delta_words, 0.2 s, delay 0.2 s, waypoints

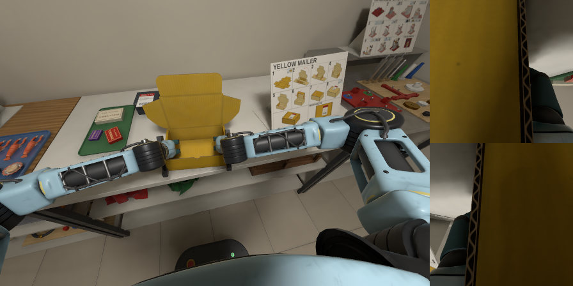R 39 466 393, -5 70 71, -100 0 -8, 6, tips 18 -14 130, 19 8 128, -19 8 129, -19 -13 130. L -188 466 367, -8 71 70, -99 3 -14, 6, tips 18 14 130, 19 -8 128, -19 -9 128, -19 13 129. Base. Head -10 50. Camera 504, 0 77 64, 100 0 0

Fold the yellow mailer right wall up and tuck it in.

R left 1 down 16 tipaway 1 close 6t500505499i500498500m500494498r500508497 L left 1 down 6 away 2 tipaway 2 tipleft 1 close 3t500498499i500501499m500503499r500496498 B500500500 E502500
